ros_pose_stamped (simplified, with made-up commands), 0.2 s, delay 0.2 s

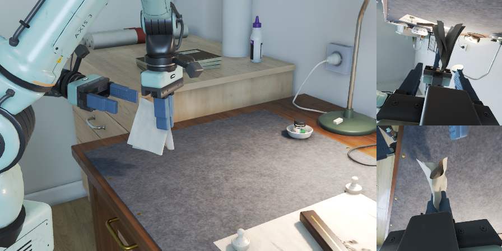R 307 -305 117, 0 0 -100, 98 -21 0, 7. L 324 -201 155, -20 -97 -14, 98 -20 0, 70. Camera -534 -608 464, 89 26 -37, 27 -96 -3
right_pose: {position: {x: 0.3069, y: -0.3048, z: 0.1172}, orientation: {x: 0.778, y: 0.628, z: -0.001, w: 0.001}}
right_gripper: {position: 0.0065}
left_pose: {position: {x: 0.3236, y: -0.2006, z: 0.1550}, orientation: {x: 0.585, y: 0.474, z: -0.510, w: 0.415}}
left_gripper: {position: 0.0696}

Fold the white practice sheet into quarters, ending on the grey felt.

right_pose: {position: {x: 0.3067, y: -0.3049, z: 0.1173}, orientation: {x: 0.778, y: 0.628, z: -0.001, w: 0.001}}
right_gripper: {position: 0.0043}
left_pose: {position: {x: 0.3210, y: -0.1182, z: 0.1869}, orientation: {x: 0.635, y: 0.511, z: -0.451, w: 0.365}}
